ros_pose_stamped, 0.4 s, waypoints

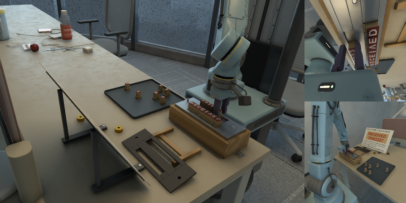R 382 227 830, 0 1 -100, 100 -1 0, 23. Camera 930 608 1211, -54 -69 -49, -80 59 5
pose: {position: {x: 0.3820, y: 0.2266, z: 0.8295}, orientation: {x: -0.710, y: -0.704, z: -0.002, w: 0.005}}
gripper: {position: 0.0230}

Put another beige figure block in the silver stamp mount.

pose: {position: {x: 0.3847, y: 0.2201, z: 0.8551}, orientation: {x: -0.710, y: -0.704, z: -0.001, w: 0.005}}
